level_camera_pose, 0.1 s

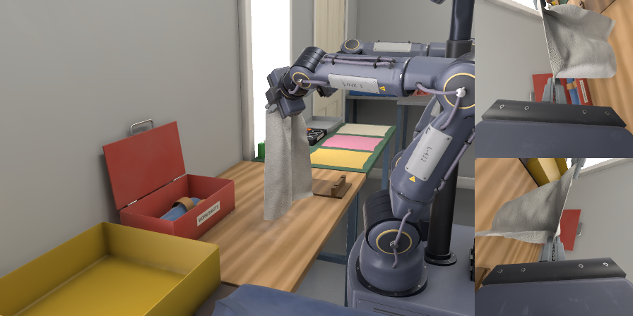R 169 197 1300, -79 51 -34, -50 -86 -11, 2. L 79 197 1123, -32 50 80, 30 86 -42, 2. Camera 560, -1 28 96, 100 4 0
R542549575421551466450414489002 L520549531468550580530586458002

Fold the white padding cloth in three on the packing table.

R539547578422552465449415488002 L516547533469551580530585457000
